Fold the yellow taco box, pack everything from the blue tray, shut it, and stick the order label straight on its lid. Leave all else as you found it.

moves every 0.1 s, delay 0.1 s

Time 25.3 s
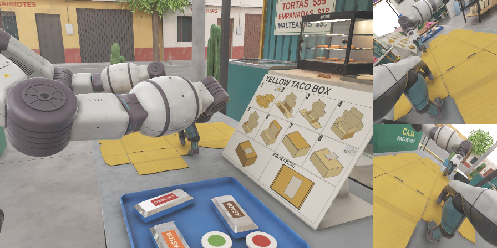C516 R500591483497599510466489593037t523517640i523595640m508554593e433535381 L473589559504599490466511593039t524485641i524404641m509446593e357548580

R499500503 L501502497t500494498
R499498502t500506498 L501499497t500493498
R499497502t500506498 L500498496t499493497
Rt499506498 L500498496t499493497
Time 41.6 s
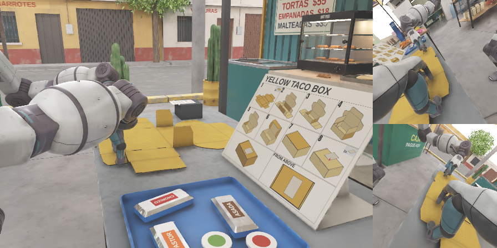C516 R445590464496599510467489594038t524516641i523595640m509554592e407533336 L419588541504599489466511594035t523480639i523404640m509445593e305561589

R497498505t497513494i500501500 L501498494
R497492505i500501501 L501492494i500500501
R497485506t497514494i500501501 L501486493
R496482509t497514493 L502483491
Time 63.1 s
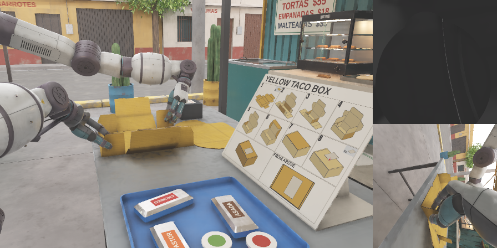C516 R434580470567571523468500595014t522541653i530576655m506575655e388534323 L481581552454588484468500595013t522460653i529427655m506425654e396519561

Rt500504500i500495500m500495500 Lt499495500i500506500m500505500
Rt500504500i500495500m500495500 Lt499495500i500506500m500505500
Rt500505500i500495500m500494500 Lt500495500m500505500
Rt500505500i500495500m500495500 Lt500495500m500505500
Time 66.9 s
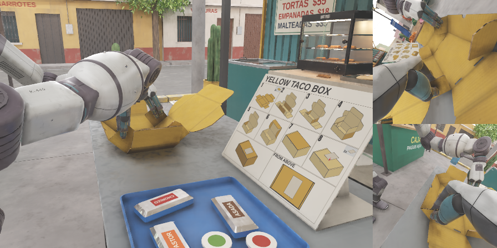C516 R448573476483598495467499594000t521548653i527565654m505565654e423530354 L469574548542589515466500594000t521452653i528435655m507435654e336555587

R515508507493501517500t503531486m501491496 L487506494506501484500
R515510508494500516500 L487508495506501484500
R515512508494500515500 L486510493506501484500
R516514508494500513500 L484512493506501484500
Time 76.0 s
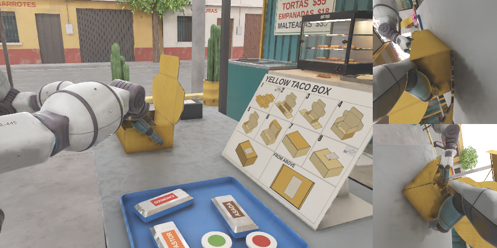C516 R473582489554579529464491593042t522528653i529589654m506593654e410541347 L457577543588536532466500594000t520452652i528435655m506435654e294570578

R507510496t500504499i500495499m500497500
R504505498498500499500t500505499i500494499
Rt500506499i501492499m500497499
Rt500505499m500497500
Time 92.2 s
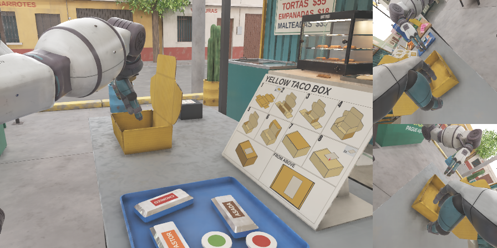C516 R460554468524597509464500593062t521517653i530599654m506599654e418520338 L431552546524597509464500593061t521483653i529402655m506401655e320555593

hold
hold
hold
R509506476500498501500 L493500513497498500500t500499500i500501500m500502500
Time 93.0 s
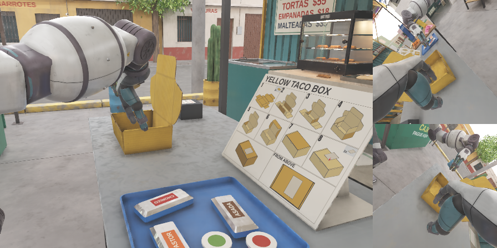C516 R466557448522597511457500590062t521517653i530599654m506599654e411515328 L425551556525597503460507591057t521480653i529403655m506402655e312554595

R521513442499494501500 L486500530494496501500i500501500m500501500
R521512442498494501500 L492500518497497500500t500496499i500504499m500503499
R521512442498494501500 Lt500499500i500502500m500502500
R521512441498494502500e493487490 Lt500499500i500502500m500501500
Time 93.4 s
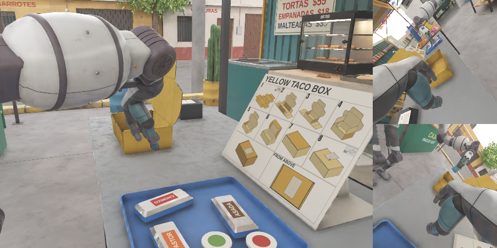C516 R475562423520597513448500586067t521514653i530602654m506602654e403507318 L421551566525597497456514588051t521477653i529406654m506405654e302554597

R521512441498494502500 Lt500494500i500504500m500502500
R522512442498494501500 Lt500501500i500501500m500501500
R519511446499494501500 Lt500501500i500499500m500501500
R511507467
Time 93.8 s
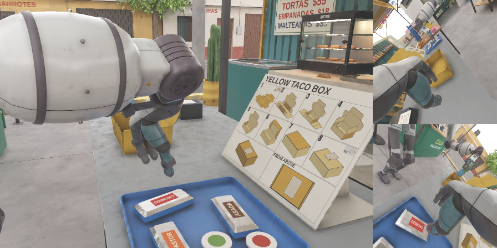C516 R484567397517598514441499580067t521514653i530602654m506602654e400503314 L421551566525597498456514589047t521475653i529409654m506406654e302554597

R504503489498499500500
hold
hold
hold
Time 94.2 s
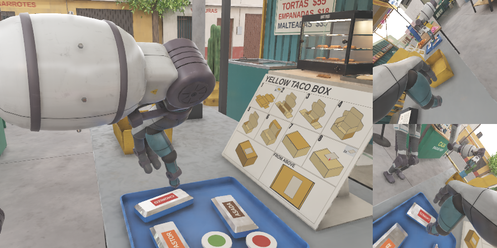C516 R486568391517598513439500579068t521514653i530602654m506602654e400503314 L421551566525597498456514589049t521476653i529407655m506406654e302554597

L500500500
R500508500500501500500
R501523499500502500500
R501534499500503500500
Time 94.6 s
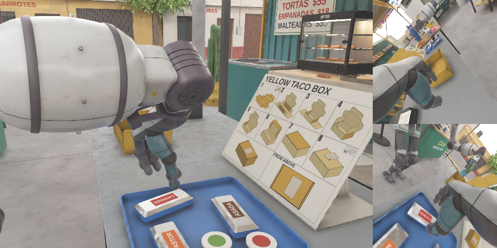C516 R486571391517598513440500580068t521514653i530602654m506602654e400504314 L421551566525597498456514589049t521476653i529407655m506406654e302553597

R501535499e500509503
R501529499500501500500
R500521499
R499514500
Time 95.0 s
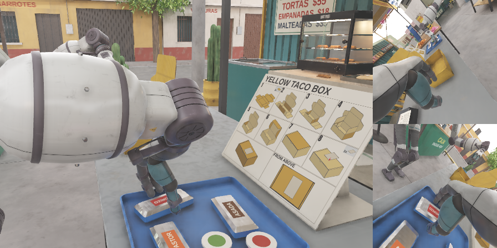C516 R486585391517598512442500581068t521514653i530602654m506602654e400508316 L421551566525597498456514589049t521476653i529407655m506406654e302554597

hold
R500501500
Rt500503500i500498500m500499500
Rt500507500i500494500m500495500
Rt500510500i500491500m500492500
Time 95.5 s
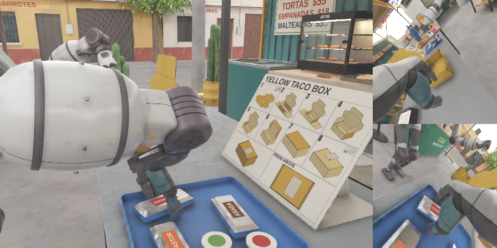C516 R486587391517598513442500581066t521515653i530602654m506602654e400510317 L421551566525597498456514589049t521476653i529407655m506406654e302554597

Rt500511500i500488500m500490500
Rt500510500i500488500m500489500
Rt500499500i501500500m500501500
Rt501505499i500499499m500501499
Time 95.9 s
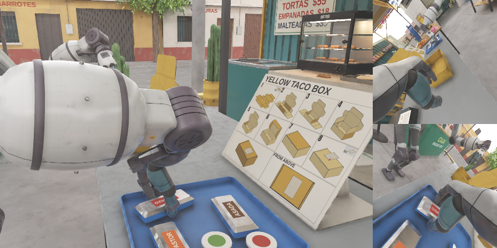C516 R486587391517598513442499581048t521524653i529592655m506592655e400510317 L421551566525597498456514589049t521476653i529407655m506406654e302554597

Rt501512498i500495499m500499499
R500499500t501515497i500492499m500496499
R500491500t501515498i500489499m500493499
R500481500
R500469500
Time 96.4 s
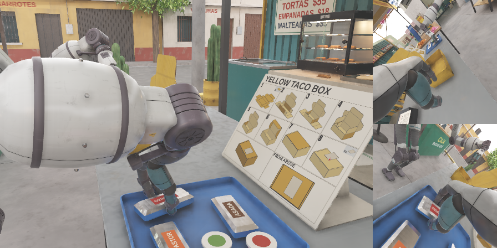C516 R486584391517598512442500581047t521526653i530593654m506594654e400509316 L421551566525597498456514589049t521476653i529407655m506406654e302554597

R499462500t501515497
R500459500
R500463500
R500477500
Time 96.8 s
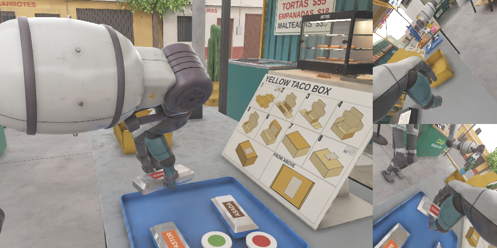C516 R486568391517598512442500581047t521525653i530592654m506593654e399503314 L421551566525597498456514589049t521476653i529407655m506406654e302554597

hold
hold
R500500500
hold
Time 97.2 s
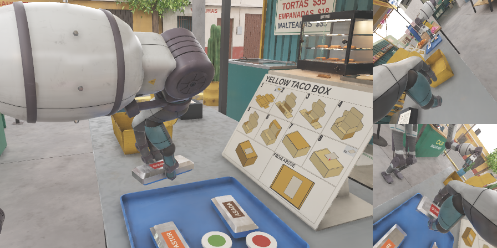C516 R486565391517598512442500581047t521525653i530592654m506593654e399502313 L421551566525597498456514589049t521476653i529407655m506406654e302554597

hold
R500499500
hold
hold
R500499500
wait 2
R492497526500502500500e502498501
R483494552500504500500
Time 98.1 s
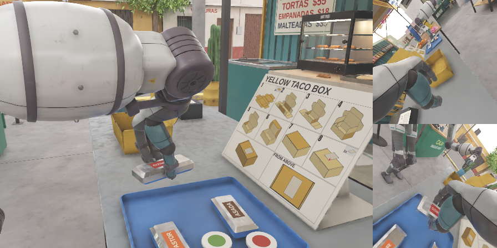C516 R486564391517598512442500581047t521525653i530592654m506593654e399501313 L421551566525597498456514589049t521476653i529407655m506406654e302554597

R479492563500505500500
R479492563500505500500
R480492562501505500500
R480492561501506500500
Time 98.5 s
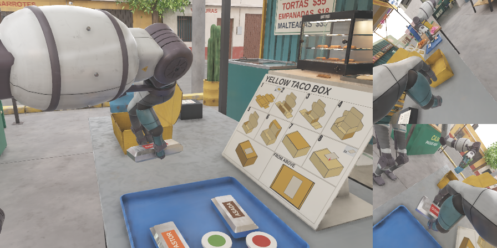C516 R478562415518598510448501585047t521525653i530592654m506593654e403505317 L421551566525597498456514589049t521476653i529407655m506406654e302554597

R479492561501506500500e516515519
R479492562501505500500e518516523
R480491563501505499500e519519527
R480492563502504499500e521520532
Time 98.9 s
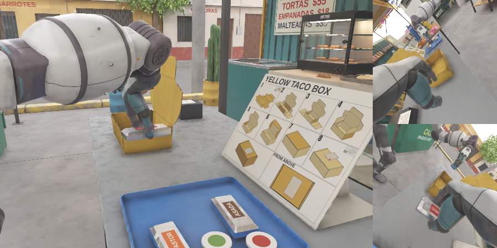C516 R470558442518598508455501589047t521525653i530592654m506593654e410512326 L421551566525597498456513589049t521476653i529407655m506406654e302554597

R481496562502503500500e522522536
R483498562501503500500e523522542
R485500563e523521546
R486501563501501500500
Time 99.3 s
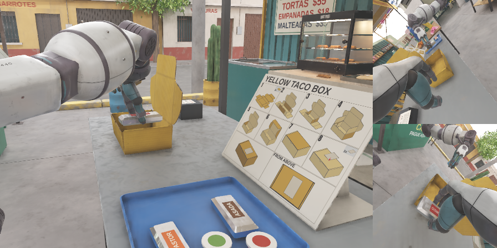C516 R462557469519598508460500592047t521525653i530592654m506593654e420522342 L421551566525597498456513589049t521476653i529407655m506406654e302554597

R485503563501501500500
R485502563
R486502563501501499500
R487505561501502500500
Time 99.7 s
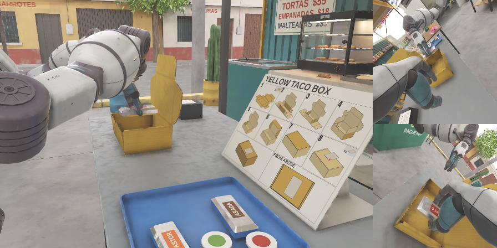C516 R456558497519598508462500592047t521525653i530592654m506593654e429530365 L421551566525597498456513589049t521476653i529407655m506406654e302553597

R489520552
R493537539
R497550521
R500554506501500499500t500515497e487519500
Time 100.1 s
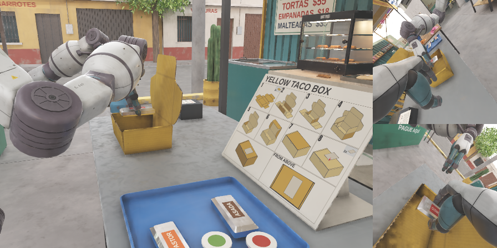C516 R451566520519598507463500593047t521525653i530592654m506593654e432538386 L421551566525597498456513589049t521476653i529407655m506406654e302553597

R501544499
R500530498t500511498i500492499m500496499
R501515499t500504500i500497500m500499500
Rt501500500i500501500m500501500
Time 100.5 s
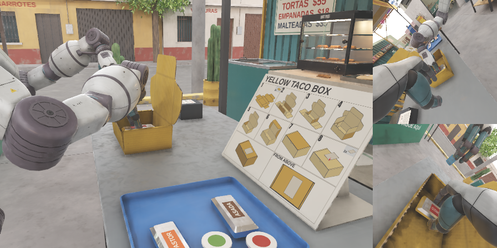C516 R451585521519598508463500593047t521525653i530592654m506593654e427544386 L421551566525597498456513589049t521476653i529407655m506406654e302554597

Rt500499500
Ri500501500m500501500
Rt500499500i500501500m500501500
Rt500497500i500503500m500503500
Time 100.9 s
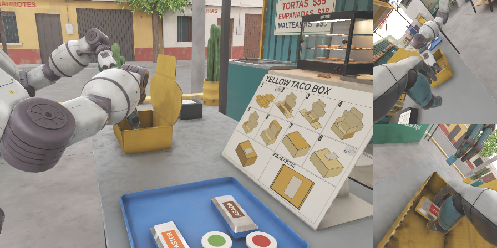C516 R451586521519598508463500593051t521523653i530594655m506594654e427545386 L421551566525597498456514589049t521476653i529407655m506406654e302554597

Rt500492500i500507500m500506500
Ri500506500
Rt500495500i500503500
hold
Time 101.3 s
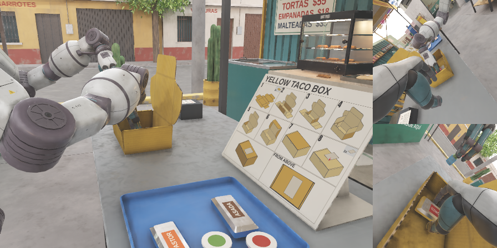C516 R451586521519598508463500593062t521517653i530600655m506600654e427545386 L421551566525597498456514589049t521476653i529407655m506406654e302554597

hold
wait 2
R499473499
R498447497t500499500i500501500m500501500
R499439487500501500500t500498500i500502500m500502500
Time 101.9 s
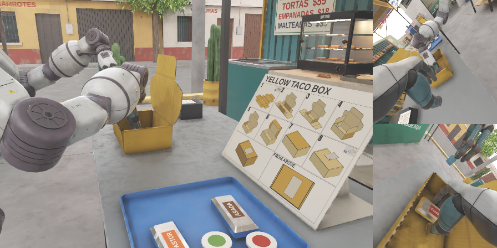C516 R451582521519598508463499593065t521515653i530600655m506600654e428543385 L421551566525597498456514589049t521476653i529407655m506406654e302554597

R501448474499502501500
R507464458499504500500
R510482444500505500500
R511494437500505501500
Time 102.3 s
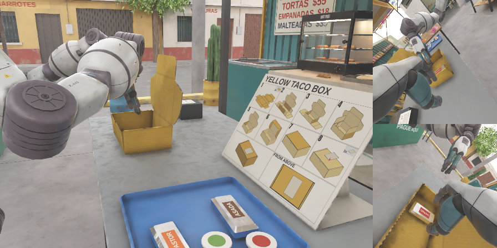C516 R452559511521598507466500594068t521514653i530602655m505602654e432534377 L421551566525597497456514589049t521476653i529407655m506406654e302554597

R512497436500505501500e482482441
R512499437499505501500e479479442
R513499438499506501500e476478445
R516499439499508500500e474476447
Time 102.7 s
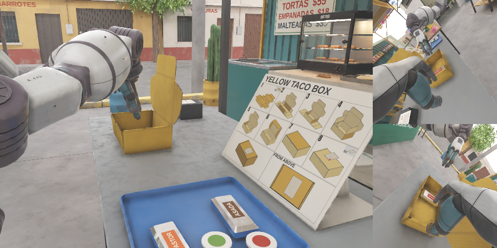C516 R457558483521598506474499596068t521514653i530602655m505602654e423527351 L421551566525597497456514589049t521476653i529407655m506406654e302554597

R519501440499511500500
R525503443500516501500
R531505446500521501500
R536506449500524500500
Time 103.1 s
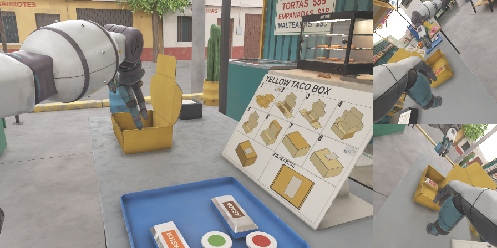C516 R465558457521598503491499600068t521514653i530602655m506602654e411517329 L421551566525597497456514589049t521476653i529407655m506406654e302554596

R538506451500526499500
R539507452500527499500
R539507452500528500500
R540507452499528500500
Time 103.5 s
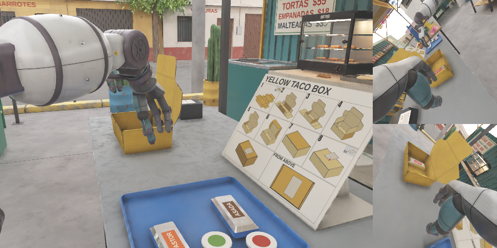C516 R482561434520598495529499596068t521514653i530602655m506602654e402508318 L421551566525597498456514589049t521476653i529407655m506406654e302554597

R540506452499527499500e493489491
R539508452500527499500
R540507451500528499500
R540508452499528499500
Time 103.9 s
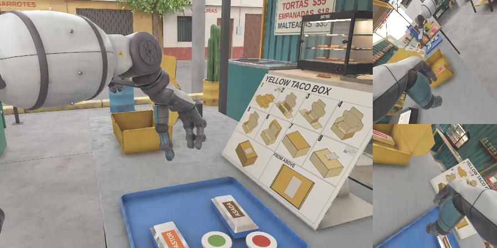C516 R499564412515598487566500576068t521514653i530602655m506602654e399504314 L421551566525597498456514589049t521476653i529407655m506406654e302553597

R541507452499528499500
R540508452499528499500
R537507455499526499500
R523504472499516499500
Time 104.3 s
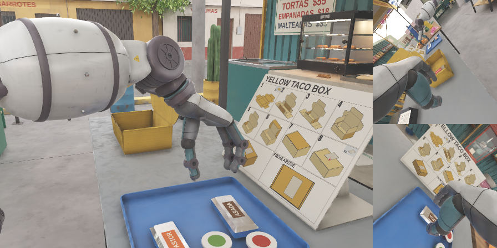C516 R516567391508598482591500542068t521514653i530602655m506602654e400507316 L421551566525597498456514589049t521476653i529407655m506406654e302553597

R508502491
hold
hold
hold
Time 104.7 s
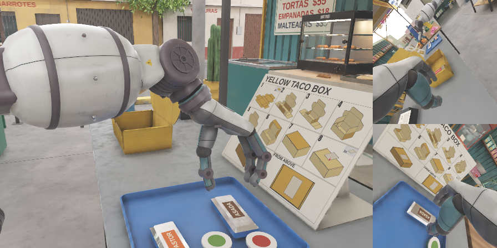C516 R522568383506598481596500529068t521514653i530602655m506602654e401509317 L421551566525597498456514589049t521476653i529407655m506406654e302553597

hold
R501501501
hold
hold
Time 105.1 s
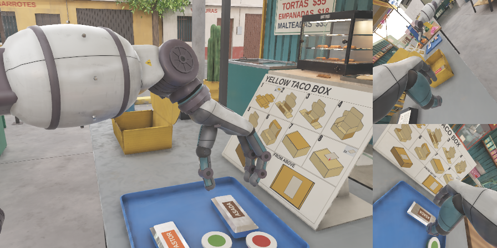C516 R522568383506598480596500529068t521514653i530602655m506602654e401509318 L421551566525597498456514589049t521476653i529407655m506406654e302553597

hold
R501516501500501500500e501504502
R502531503500502500500
R502537503
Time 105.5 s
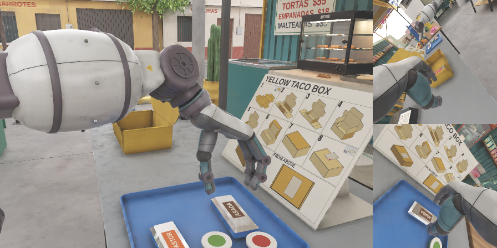C516 R522573384506598480596500528068t521514653i530602655m506602654e402510318 L421551566525597498456514589049t521476653i529407655m506406654e302553597

R501532501
R500525500
R499518500
R500509500
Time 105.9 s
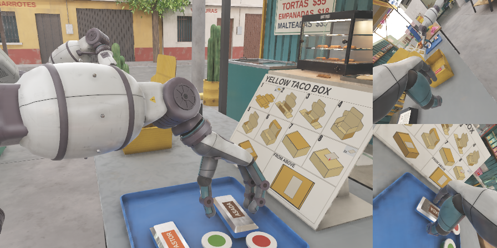C516 R522586384505598480596500527068t521514653i530602655m506602654e402516321 L421551566525597498456514589049t521476653i529407655m506406654e302554597

hold
hold
Rt500502500i500498500m500498500
Rt500506500i500495500m500495500
Rt500509500i500492500m500492500
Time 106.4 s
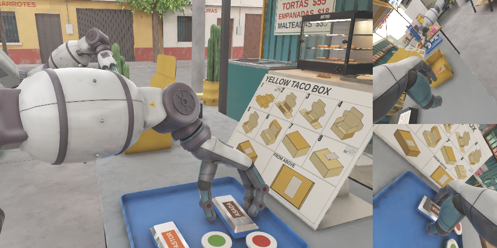C516 R522587384506598480596500527067t521514653i530601655m506601654e402517321 L421551566525597498456514589049t521476653i529407655m506406654e302554597

Rt500511500i500490500m500490500
Rt500511500i500489500m500489500
Rt500499500i500499500m501500500
Rt500504499i500498499m500500499
